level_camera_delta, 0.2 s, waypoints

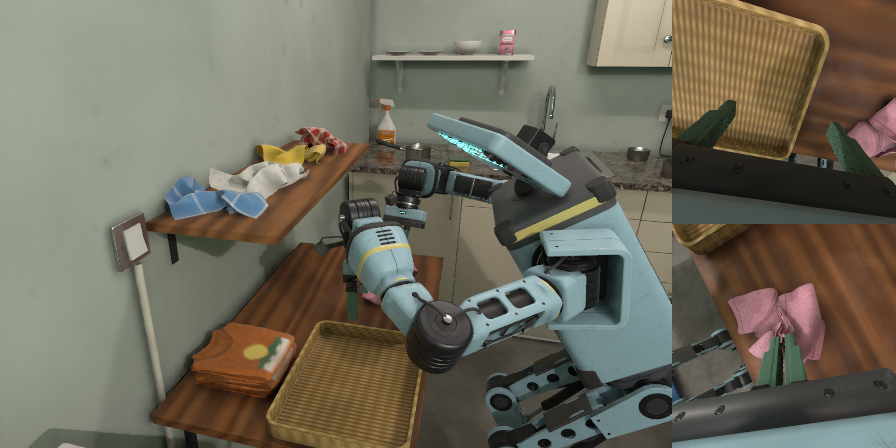R 171 554 1187, -20 91 -36, -87 1 50, 5. L 47 553 916, 0 100 0, 25 0 97, 110. Base. Camera 1491, 0 37 93, 100 1 0

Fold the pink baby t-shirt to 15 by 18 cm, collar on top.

R501500502499500500497 L500500500
